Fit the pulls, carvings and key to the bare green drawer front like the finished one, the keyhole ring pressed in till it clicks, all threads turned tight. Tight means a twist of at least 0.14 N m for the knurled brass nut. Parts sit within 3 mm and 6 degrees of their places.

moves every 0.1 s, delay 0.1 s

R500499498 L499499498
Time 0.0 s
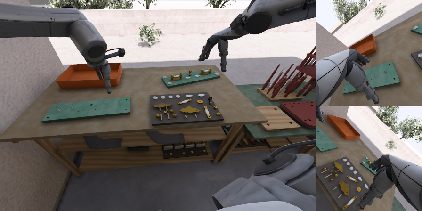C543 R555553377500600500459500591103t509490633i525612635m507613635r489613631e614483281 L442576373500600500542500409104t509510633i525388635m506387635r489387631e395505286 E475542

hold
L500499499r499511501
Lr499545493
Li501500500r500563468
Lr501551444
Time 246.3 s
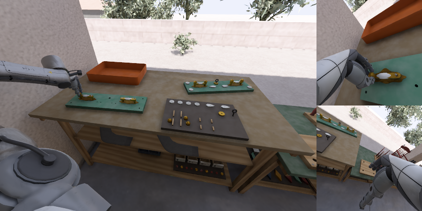C539 R652555270500600500549500587103t509490633i525612635m507613635r489613631e610485167 L377602411499600499520499402013t516465634i526436635m506436635r489453560e371518305 E529539

L499499499500532499500t500487496
L499499499500531500500t500487496
L500499499500531500500t500487496i498508497
L500499499500531500500t500488496
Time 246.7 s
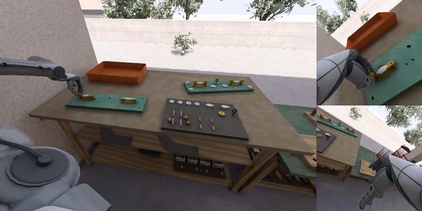C539 R652554270500600500549500587103t509490633i525612635m507613635r489613631e610485166 L377602411499600500473500404012t516465634i526436635m506437635r489453560e371520307 E529539

L500499499500533499500t500488497
L501499498499541499500t500489497i498510497m500506498
L501499499499547500500t500489497
L501499499500544499500t500489497
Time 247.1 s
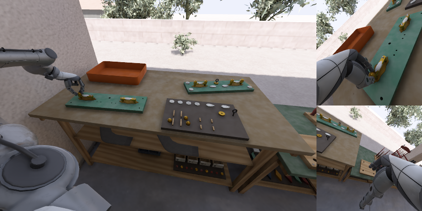C539 R652554270500600500549500587103t509490633i525612635m507613635r489613631e610485166 L377602411499600500426500432012t516464634i525434636m506437635r489453560e376527319 E529539

L501499498500537499500t500489497
L501499498499527500500t500488497m500504498
L500499498499518501500t500488497e522514525
Lt499488496
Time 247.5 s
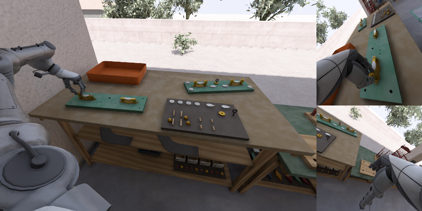C539 R652554270500600500549500587103t509490633i525612635m507613635r489613631e610485166 L377602411501600501403501474011t516464634i525435636m506439635r489453560e385535332 E529539

L500499498499503500500t499489496
Lt499489496
L501499498t499489497
Lt499489497
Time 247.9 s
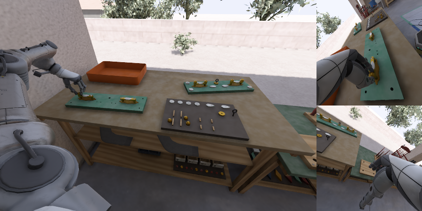C539 R652555270500600500549500587103t509490633i525612635m507613635r489613631e610485166 L377602411501600500402501479011t516464634i525435636m506438635r489453560e387536334 E529539

Lt499489496
L500499498500499500500t499492498i499507498m500503499
L500498498500494500500t500498500i500502500m500501500
L500497498501487501500t500501500i500499500m500499500
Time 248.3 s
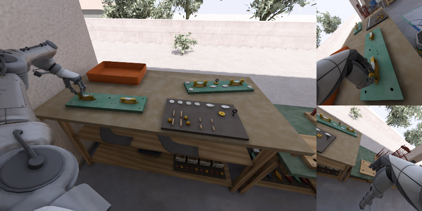C539 R652555270500600500549500587103t509490633i525612635m507613635r489613631e610485166 L377602411501600500403500476012t516465634i526435636m506438635r489453560e385535332 E529539

L501497498501478501500
L500498498500468500500t500501500i499499500m500499500
L500498498500458500500i500499500
L500499498501452500500t500503500i500497500m500498500
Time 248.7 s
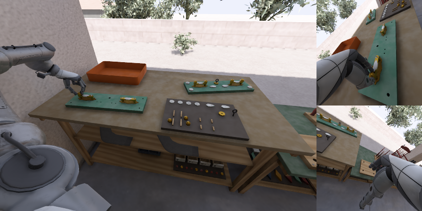C539 R652554270500600500549500587103t509490633i525612635m507613635r489613631e610485166 L377602411499600499423499436016t516467634i525433636m506435636r489453560e376526318 E529539

L500498498502455500500m500498499
L501497498502464500500t500501500m500498499
L502498499502474500500t500499500
L502499500502482500500
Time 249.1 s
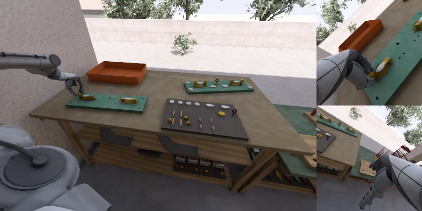C539 R652555270500600500549500587103t509490633i525612635m507613635r489613631e610485167 L377602411500600499467499406020t515468634i525431636m506433635r489453560e371520307 E529539

L501500500501488500500i500499499m500497500r500502505
L500499499501493500500r500503507
L501499499501497500500t500501500r500503507
Lr500501505
